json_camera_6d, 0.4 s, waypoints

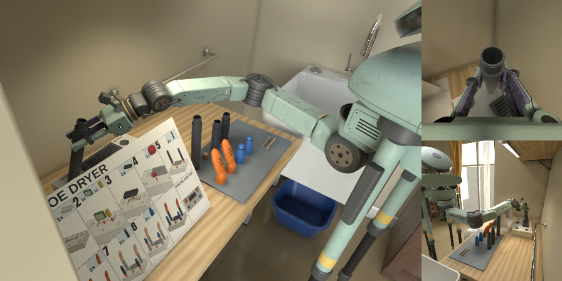R -360 1 799, -85 51 -12, -44 -57 69, 30. Base. Camera 1514, 6 -79 -61
{"arm": {"position": [-0.360, 0.001, 0.799], "rotation": [-0.285, -0.641, -0.713, -0.438, -0.575, 0.691], "gripper": 0.030}, "base": [0.000, 0.000, 0.000]}

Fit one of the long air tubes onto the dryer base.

{"arm": {"position": [-0.372, 0.003, 0.793], "rotation": [-0.389, -0.575, -0.720, -0.439, -0.572, 0.693], "gripper": 0.000}, "base": [0.000, 0.000, 0.000]}
